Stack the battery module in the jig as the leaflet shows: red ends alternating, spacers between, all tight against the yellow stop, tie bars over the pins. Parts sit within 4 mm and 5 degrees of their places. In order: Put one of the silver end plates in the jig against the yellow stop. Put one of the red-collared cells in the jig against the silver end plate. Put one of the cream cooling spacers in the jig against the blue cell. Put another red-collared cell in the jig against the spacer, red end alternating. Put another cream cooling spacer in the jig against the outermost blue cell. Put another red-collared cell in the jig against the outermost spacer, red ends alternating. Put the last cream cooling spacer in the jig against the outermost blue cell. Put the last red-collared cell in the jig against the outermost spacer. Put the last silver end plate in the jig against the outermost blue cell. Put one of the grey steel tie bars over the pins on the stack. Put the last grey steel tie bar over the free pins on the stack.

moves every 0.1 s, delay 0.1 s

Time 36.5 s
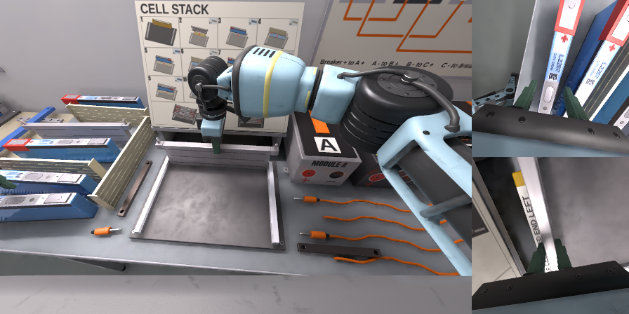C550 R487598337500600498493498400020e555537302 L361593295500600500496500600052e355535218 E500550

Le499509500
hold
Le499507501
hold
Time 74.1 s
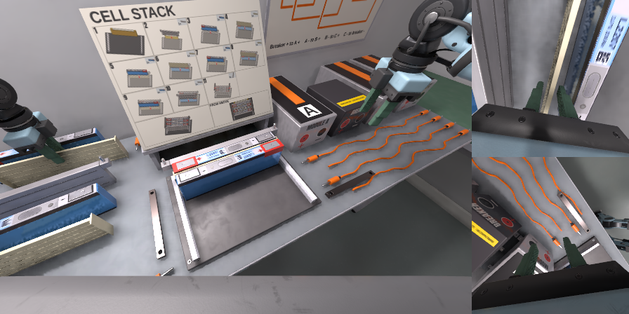C550 R590573344500600500493500400050e624529275 L365602335500600500460500592028e364545258 E500550

hold
hold
hold
hold
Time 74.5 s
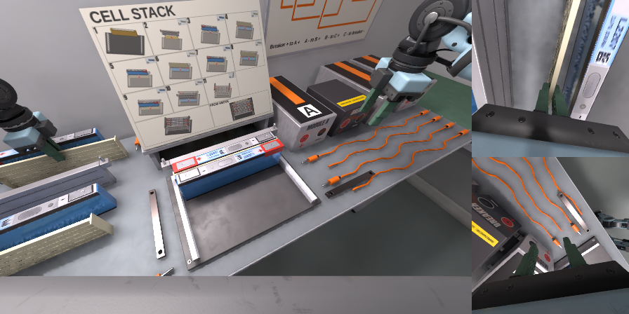C550 R590573344500600500493500400050e624529275 L364602335500600500460500592008e364545258 E500550

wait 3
L500487500
L500472500
L502458498
L504450495
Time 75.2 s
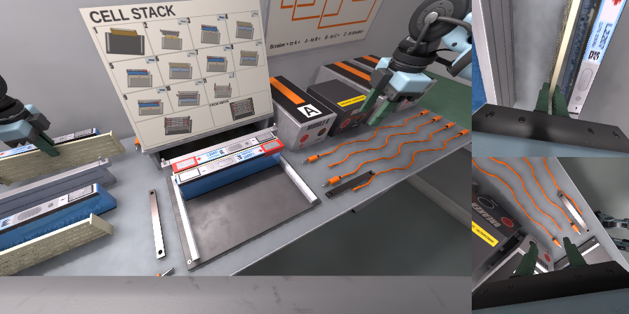C550 R590573344500600500493500400050e624529275 L365596335500600500460500592008e364543257 E500550

L509449488e497482493
L514453481501500500500
L521461472
L526470465501500500500
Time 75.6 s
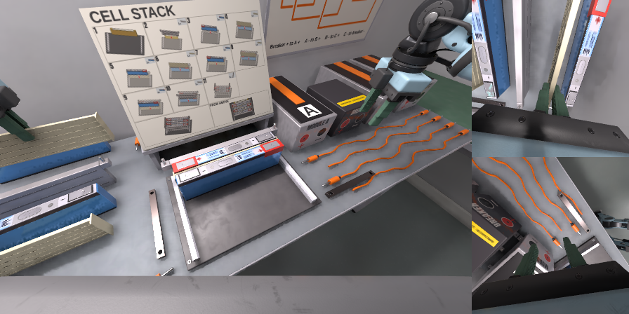C550 R590573344500600500493500400050e624529275 L369573328499600501460499592008e362537254 E500550

L531479461501500500500
L534486460501500500500
L539490463501500500500
L544492468
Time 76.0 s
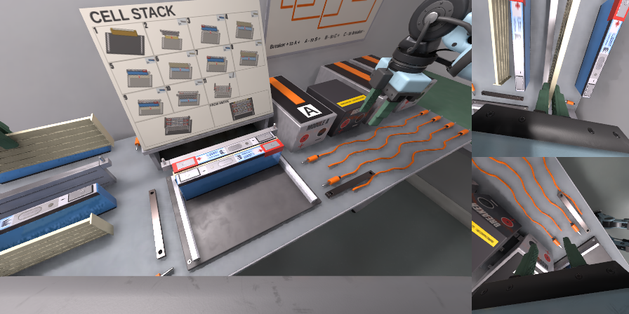C550 R590573344500600500493500400050e624529275 L383565312498600504460496592008e358537243 E500550

L549494475501500500500
L552495482501499500500
L554495488501500500500e508490520
L556496492501500500500e511487527
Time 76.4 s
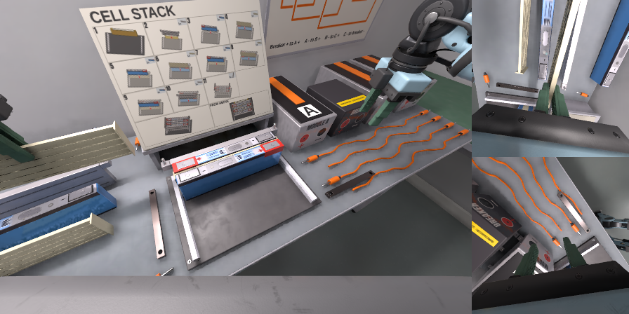C550 R590573344500600500493500400050e624529275 L403562302497600506459494591008e358536243 E500550

L557498496501500500500e516485534
L556499499501500500500
L556498503502500500500
L555499505502500500500
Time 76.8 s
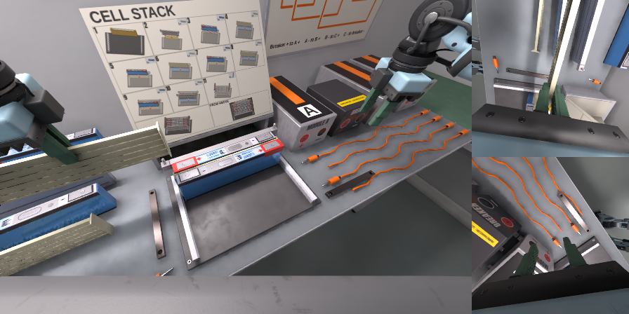C550 R590573344500600500493500400050e624529275 L427561301496600508459491591008e364530256 E500550

L556500507502500500500
L555500508e539483540
L555500509501500501500
L554499509502500501500
